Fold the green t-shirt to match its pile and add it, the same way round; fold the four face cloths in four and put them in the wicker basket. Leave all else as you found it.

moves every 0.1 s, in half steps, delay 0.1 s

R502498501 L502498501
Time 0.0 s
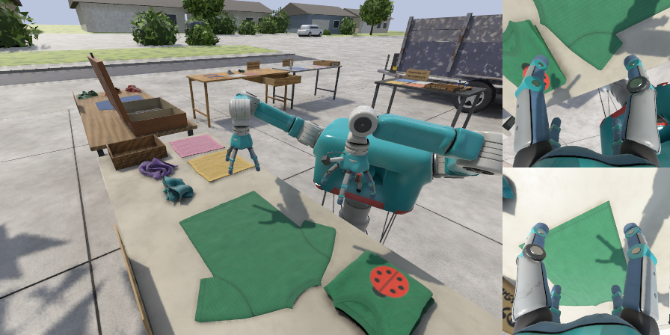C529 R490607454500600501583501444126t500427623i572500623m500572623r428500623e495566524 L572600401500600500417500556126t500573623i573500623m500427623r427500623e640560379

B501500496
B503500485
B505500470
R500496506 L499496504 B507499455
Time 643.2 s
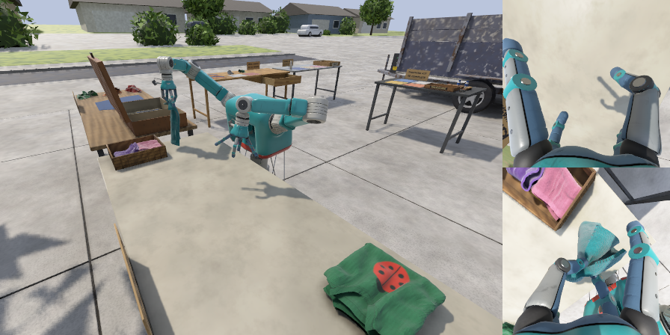C529 R379585604496600497585505552002t500495622i576500622m500510623r425500622e401546672 L482613495478596485516518597091t500552623i596500609m500448623r408500612e564564487

R478506520500492503500
R486502514499496502500e501500511
R492500509499498502500
hold
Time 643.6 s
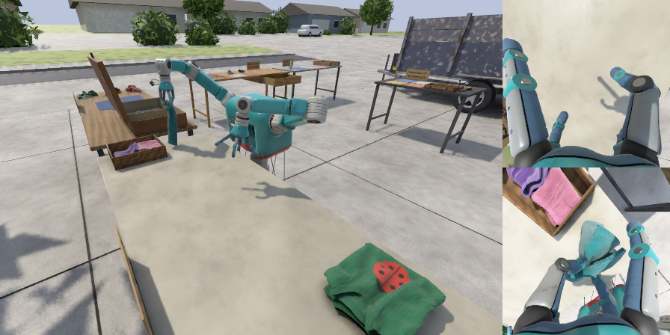C529 R374586607494600496583507556002t500495622i576500622m500510623r425500622e401548676 L482613495478596485516518597091t500552623i596500609m500448623r408500612e564564487

hold
R500498500
hold
hold
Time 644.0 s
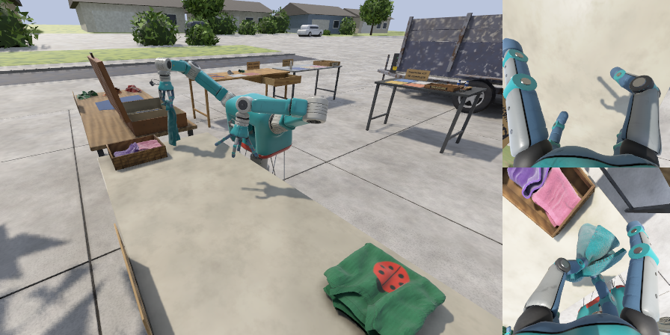C529 R374586608494600496582507556002t500495622i576500622m500510623r425500622e401548677 L482613495478596485516518597091t500552623i596500609m500448623r408500612e564564487

hold
hold
hold
hold
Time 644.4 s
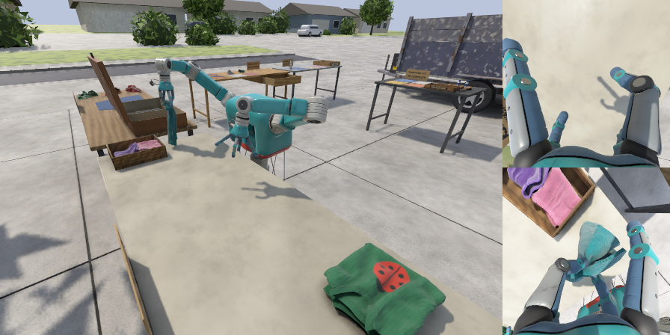C529 R374586608494600496582507556002t500495622i576500622m500510623r425500622e401548677 L482613495478596485516518597091t500552623i596500609m500448623r408500612e564564487

hold
hold
hold
hold
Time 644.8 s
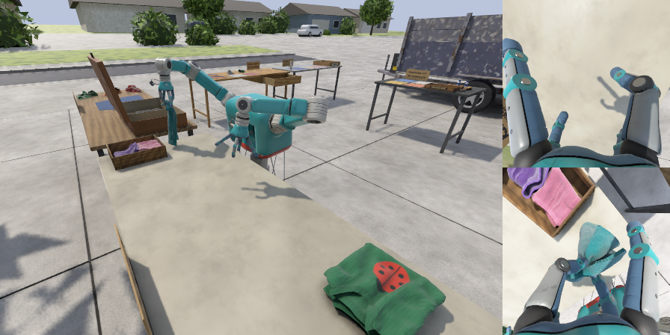C529 R374586608494600496582507556002t500495622i576500622m500510623r425500622e401548677 L482613495478596485516518597091t500552623i596500609m500448623r408500612e564564487

hold
hold
hold
hold
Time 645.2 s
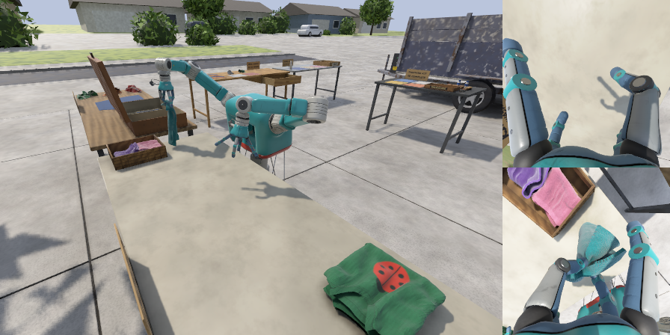C529 R374586608494600496582507556002t500495622i576500622m500510623r425500622e401548677 L482613495478596485516518597091t500552623i596500609m500448623r408500612e564564487

hold
hold
hold
hold
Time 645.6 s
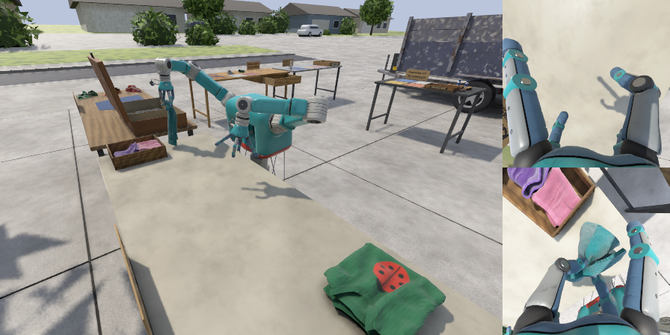C529 R374586608494600496582507556002t500495622i576500622m500510623r425500622e401548677 L482613495478596485516518597091t500552623i596500609m500448623r408500612e564564487

hold
hold
hold
hold
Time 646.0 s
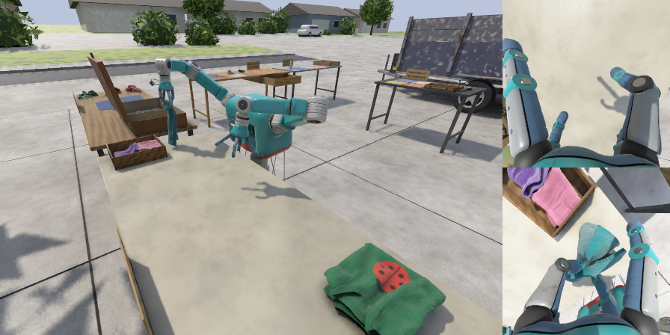C529 R374586608494600496582507556002t500495622i576500622m500510623r425500622e401548677 L482613495478596485516518597091t500552623i596500609m500448623r408500612e564564487

hold
hold
hold
hold
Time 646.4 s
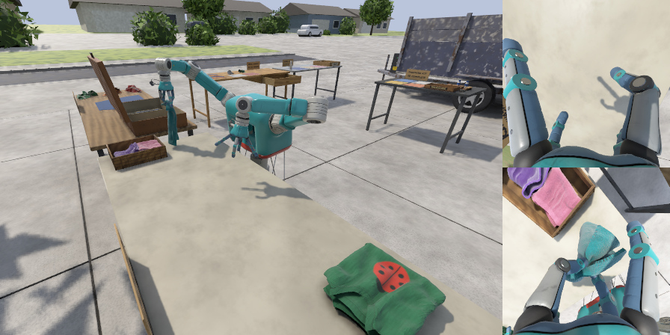C529 R374586608494600496582507556002t500495622i576500622m500510623r425500622e401548677 L482613495478596485516518597091t500552623i596500609m500448623r408500612e564564487

hold
hold
hold
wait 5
R498498499
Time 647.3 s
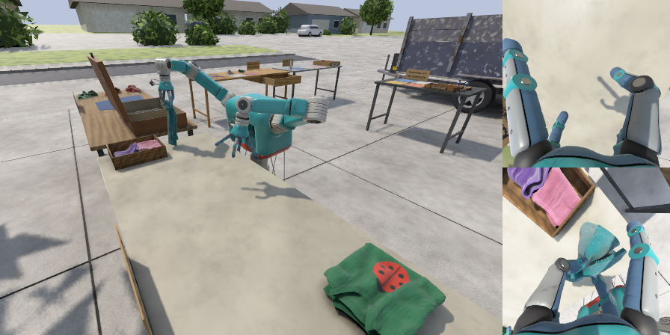C529 R374586608494600496582507556002t500495622i576500622m500510623r425500622e401548677 L482613495478596485516518597091t500552623i596500609m500448623r408500612e564564487

R494500495
R488504490499500502500
R480508486
R473512482497498503500
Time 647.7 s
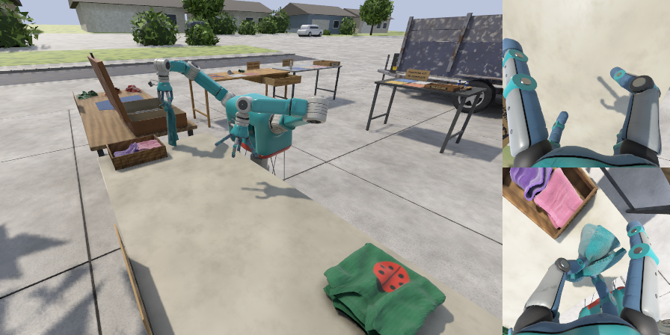C529 R372587606494600496582508556002t500495622i576500622m500510623r425500622e400548675 L482613495478596485516518597091t500552623i596500609m500448623r408500612e564564487

R467514477
R464514475497500503500
R462516473
R462516473497500503500
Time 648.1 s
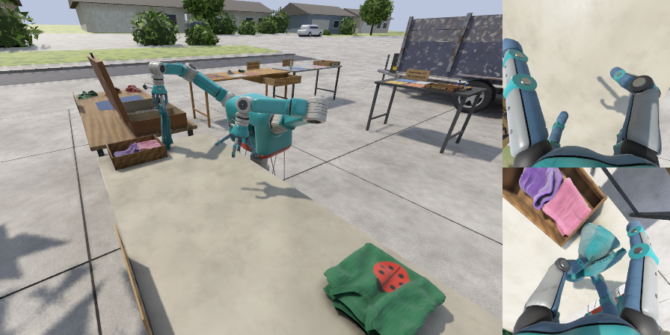C529 R364591601492600494582510556002t500495622i576500622m500510623r425500622e398551670 L482613495478596485516518597091t500552623i596500609m500448623r408500612e564564487

R462516473499500504500
R462514473498500506500
R462514473495500506500
R462512473494500508500
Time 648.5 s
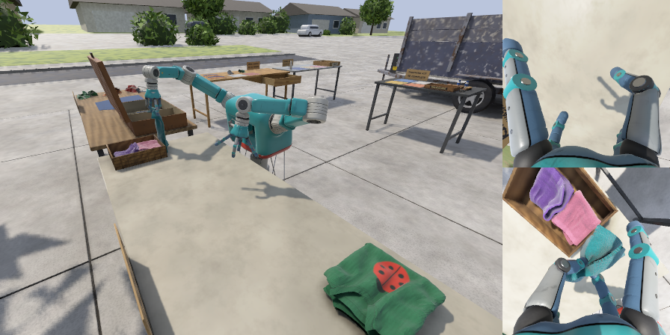C529 R355595595489599493582513556002t500494622i576500622m500510623r425500622e396554662 L482613495478596485516518597091t500552623i596500609m500448623r408500612e564564487

R462512473494500510500
R462514473493500512500
R461514475491500511500
R462512473492500509500
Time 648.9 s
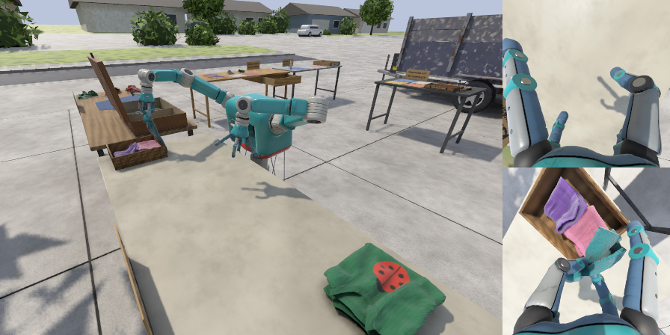C529 R346599589482598488580521555002t500494622i576500622m500510623r425500622e394557656 L482613495478596485516518597091t500552623i596500609m500448623r408500612e564564487

R462512473494500510500
R461512472493500512500
R461512475491500514500
R464510475491500514500
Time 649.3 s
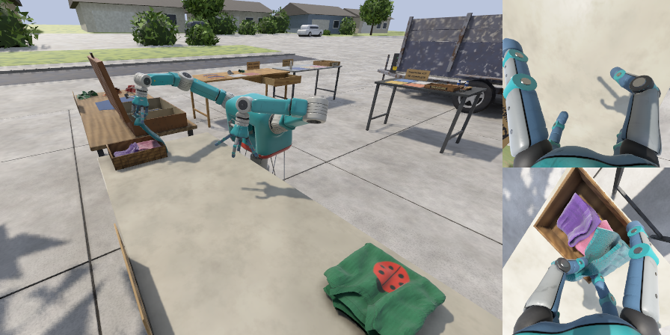C529 R337602582475595483578531554002t500494622i576500622m500510623r425500622e393561650 L482613495478596485516518597091t500552623i596500609m500448623r408500612e564564487

R465508476491500514500
R471506478491500514500
R476506485492500509500
R485502490495500506500
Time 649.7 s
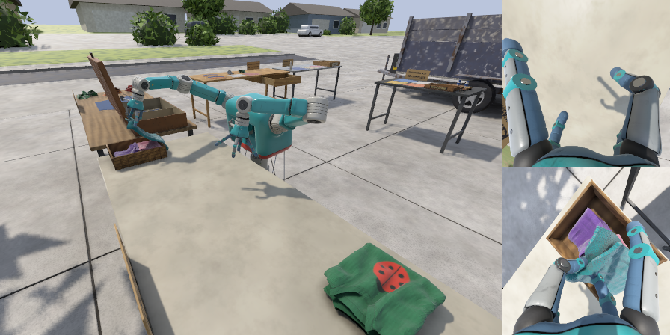C529 R330605577466591477575541552002t500494623i576500622m500509623r425500622e392565646 L482613495478596485516518597091t500552623i596500609m500448623r408500612e564564487

R492500494496500505500
R497498497
hold
hold
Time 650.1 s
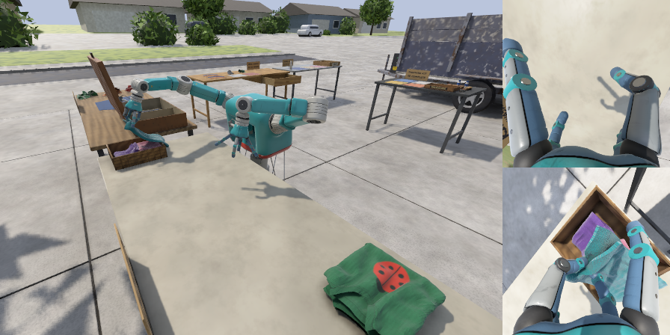C529 R328605576464590475574544551002t500494623i576500622m500509623r425500622e392566645 L482613495478596485516518597091t500552623i596500609m500448623r408500612e564564487

hold
hold
hold
hold
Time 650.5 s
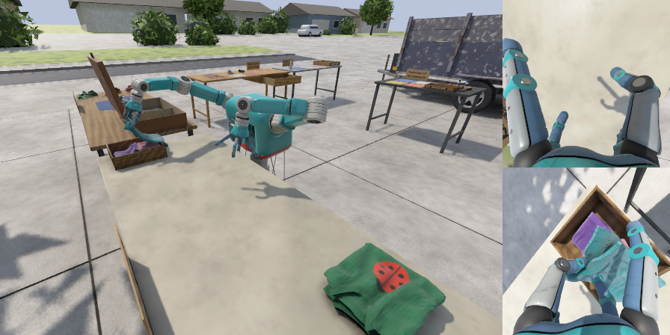C529 R328606576464590475574544551002t500494623i576500622m500509623r425500622e392566645 L482613495478596485516518597091t500552623i596500609m500448623r408500612e564564487

hold
R497496500500500503500
R493498496499500504500
R488500490495500506500
R482500487494500508500
R479500485494500510500
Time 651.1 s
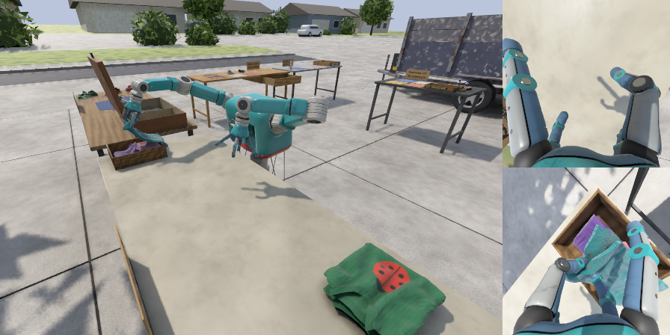C529 R326606574462588474573547550002t500494623i576500622m500509623r425500622e392567644 L482613495478596485516518597091t500552623i596500609m500448623r408500612e564564487

R477500484494500510500
R479500485492500509500
R480500486492500509500
R485498490496500507500
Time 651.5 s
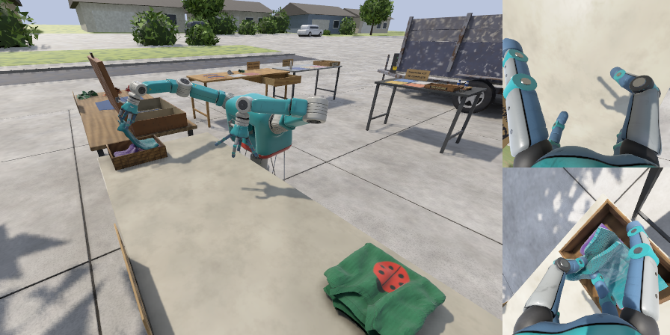C529 R321607571456584470570554548002t500493623i576500622m500509623r425500622e392569642 L482613495478596485516518597091t500552623i596500609m500448623r408500612e564564487

R491496495498500506500
R497496497
hold
hold
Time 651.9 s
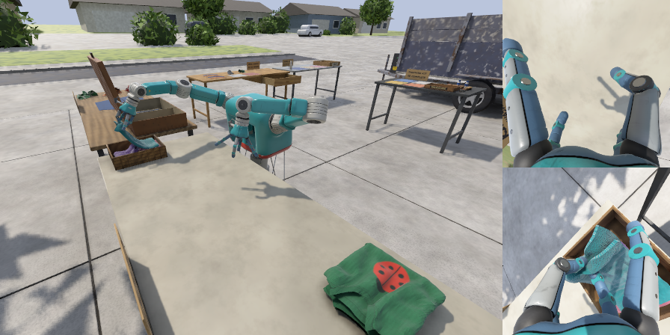C529 R318607569452582468567558546002t500493623i576500622m500509623r425500622e392571640 L482613495478596485516518597091t500552623i596500609m500448623r408500612e564564487

hold
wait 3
R503498503
R508500506501500498500
R512502510e499488517
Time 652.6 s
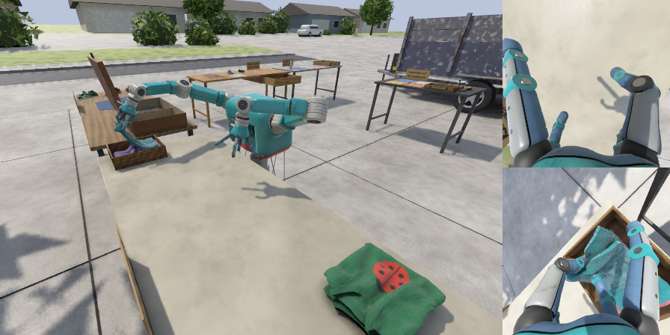C529 R318607569452582468567558546002t500493623i576500622m500509623r425500622e392571640 L482613495478597485516518597091t500552623i596500609m500448623r408500612e564564487

R517504514501500498500e499482526
R526510519501500496500
R529516524501500496500
R531520526503500497500
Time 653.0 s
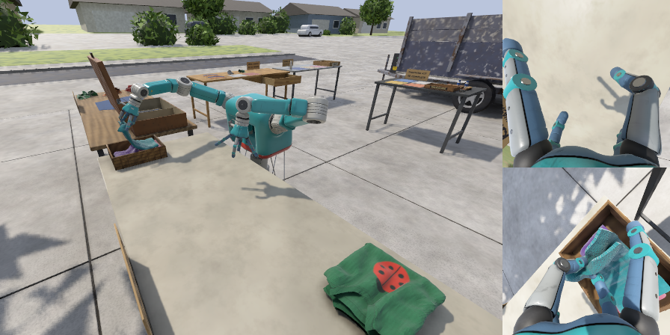C529 R322609572454583469569556547002t500493623i576500622m500509623r425500622e391568646 L482613495478597485516518597091t500552623i596500609m500448623r408500612e564564487

R532522524503500497500
R533524523503500497500
R532524524503498497500
R530524523503498497500
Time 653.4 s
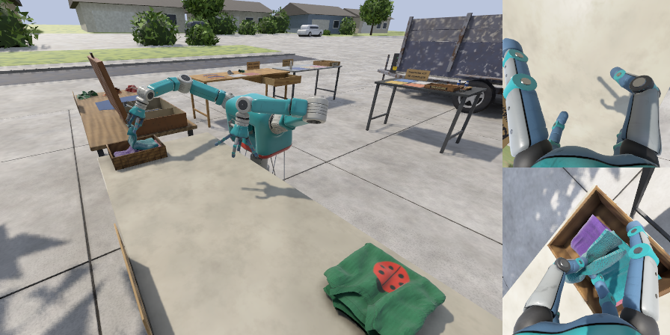C529 R329615577456585470570553548002t500493623i576500622m500509623r425500622e390565655 L482613495478597485516518597091t500552623i596500609m500448623r408500612e564564487

R530526523503500497500
R529526524501500496500
R529526524501500496500
R530526523503500497500
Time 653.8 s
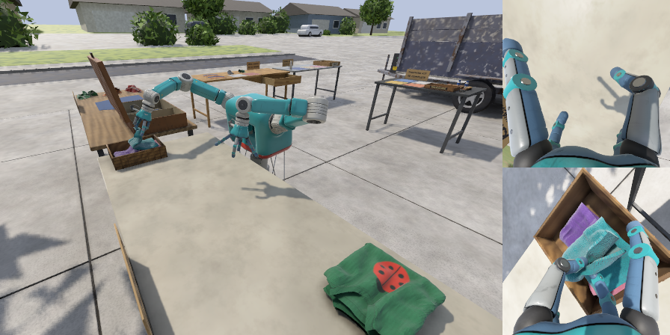C529 R335621582458586471571551549002t500494623i576500622m500509623r425500622e390564662 L482613495478597485516518597091t500552623i596500609m500448623r408500612e564564487

R530526523
R529526522503500497500
R527524520504500495500
R524522515504500495500
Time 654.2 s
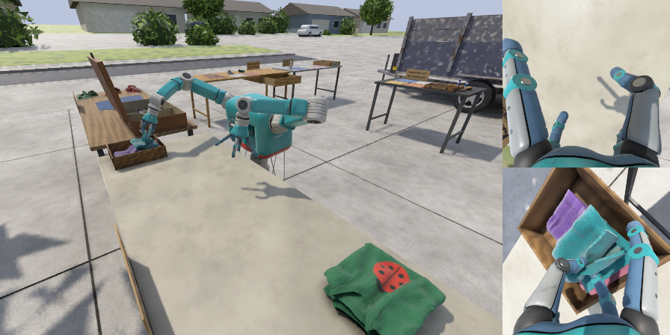C529 R341627587460587473572549550002t500494623i576500622m500509623r425500622e390564667 L482613495478597485516518597091t500552623i596500609m500448623r408500612e564564487

R518516513
R512510510501500498500
R506504505
R504500501
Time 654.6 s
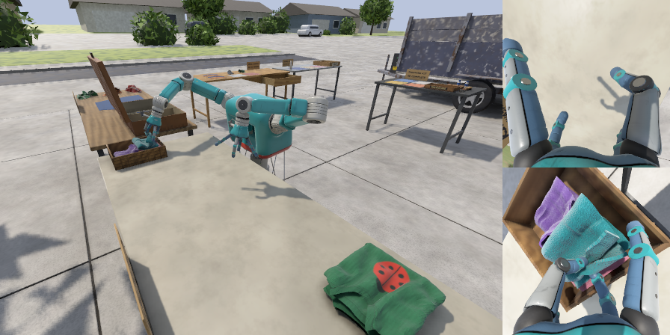C529 R345632590462589474573546550002t500494623i576500622m500509623r425500622e390564669 L482613495478596485516518597091t500552623i596500609m500448623r408500612e564564487

hold
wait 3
R502498501t500514491i502500499m500479486r498500499
Rt500502496i510500495m500492493r491500495
Rt500489500i512500493m500508499r486500492
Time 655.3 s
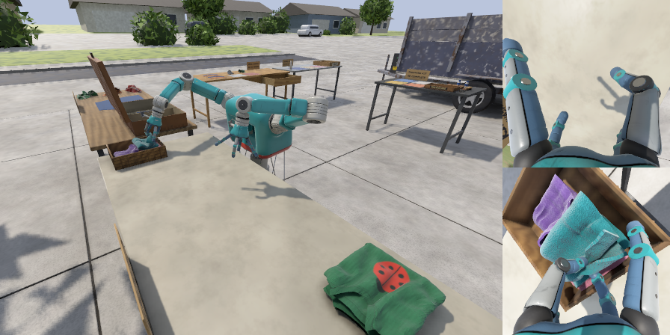C529 R346632590462589474573546551002t500494623i576500622m500509623r425500622e390564669 L482613495478596485516518597091t500552623i596500609m500448623r408500612e564564487

Rt500485501i514500491m500513501r484500490
Rt500484501i511500492m500515501r486500490
Rt500491501i510500493m500510502
Rt500497500m500504500
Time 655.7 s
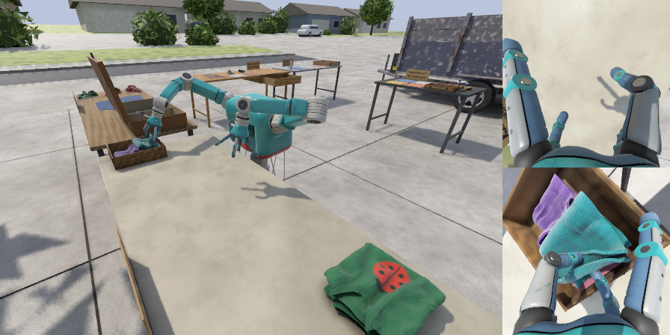C529 R346632590462589474573546551026t500480623i590500613m500519623r408500612e390564669 L482613495478596485516518597091t500552623i596500609m500448623r408500612e564564487

Rt500501500
hold
Ri502500498
Ri502500498
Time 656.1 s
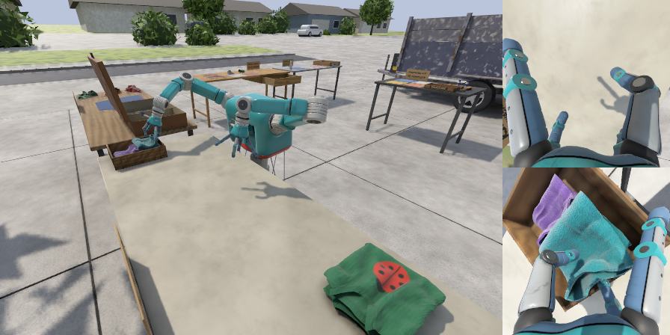C529 R346632590462589474573546551032t500477623i595500610m500523623r404500609e390564669 L482613495478596485516518597091t500552623i596500609m500448623r408500612e564564487

hold
hold
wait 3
R505496504501500498500
R509494508501500496500
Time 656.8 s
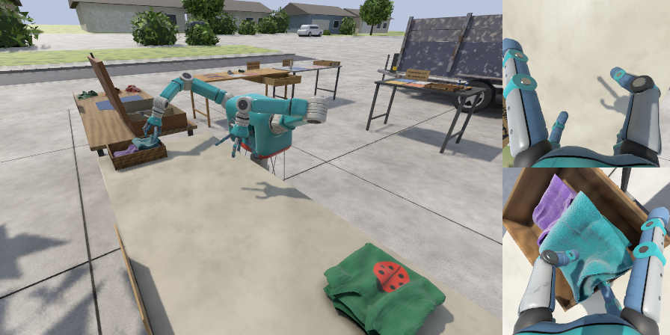C529 R346632590462589474573546551032t500477623i595500610m500523623r404500608e390564669 L482613495478596485516518597091t500552623i596500609m500448623r408500612e564564487

R520490514502500494500e506488508
R530486520506500492500 Le500494503
R538480524508500491500
R536476525507500488500
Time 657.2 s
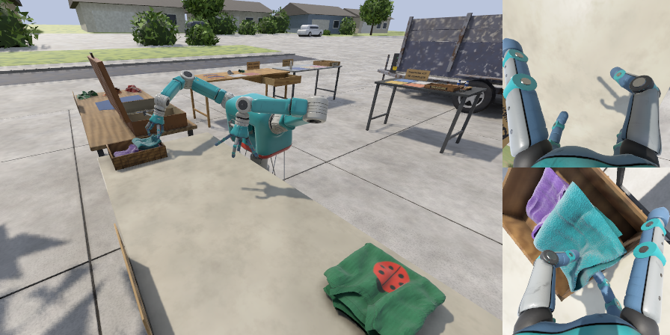C529 R351630593467592478575540552032t500477623i595500610m500523623r404500608e391562671 L482613495478596485516518597091t500552623i596500609m500448623r408500612e564563487

R535470524507500488500
R533464523506500490500
R532460521506500492500
R529460522505500494500
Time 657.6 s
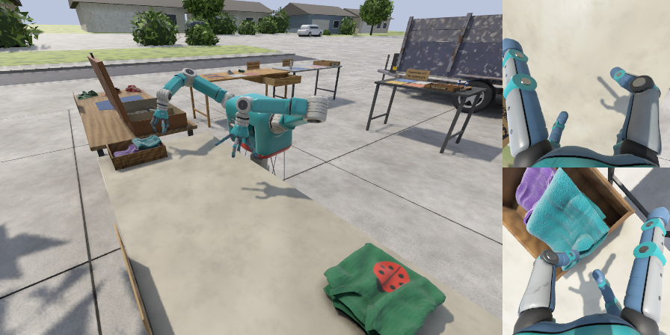C529 R358624598474595482578531554032t500477623i595500610m500523623r404500608e393559675 L482613495478596485516518597091t500552623i596500609m500448623r408500612e564563487

R529460519505500494500
R527460518504500493500
R521464515502500494500
R514474512503500497500
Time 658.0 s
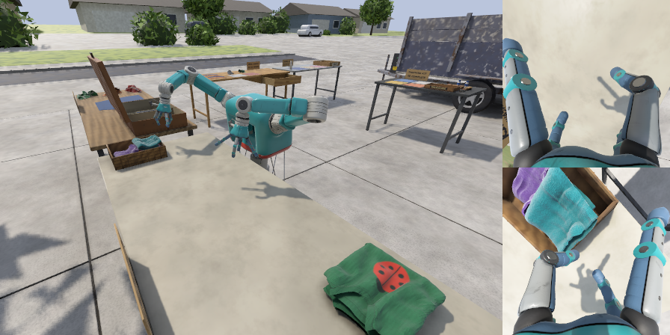C529 R364616602479597485580526555032t500477623i595500610m500523623r404500608e396556679 L482613495478596485516518597091t500552623i596500609m500448623r408500612e564563487

R509484505
hold
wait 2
Rt500499500i498500501m500496501r509500507
Ri491500507
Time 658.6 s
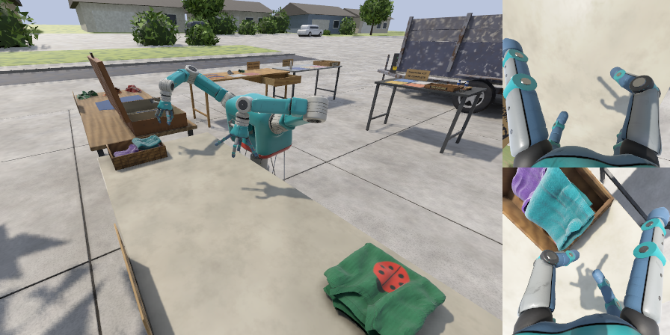C529 R366613603480597486580525555032t500477623i595500610m500523623r404500608e397555680 L482613495478596485516518597091t500552623i596500609m500448623r408500612e564563487

Ri492500506m500496501r509500507
Ri491500506m500496500r509500506
Ri494500504m500496500r510500506
Rm500496500r510500505
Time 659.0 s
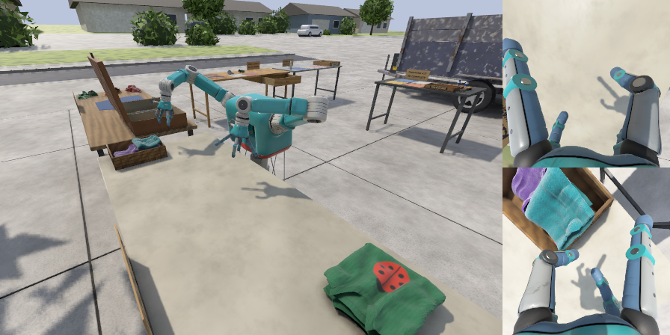C529 R366613603480597486580525555029t500477623i583500619m500519624r414500616e397555680 L482613495478596485516518597091t500552623i596500609m500448623r408500612e564563487

Rm500496500r510500505
Ri499500501m500496500r510500504
Rm500496500r510500504
Ri498500501m500496500r510500504
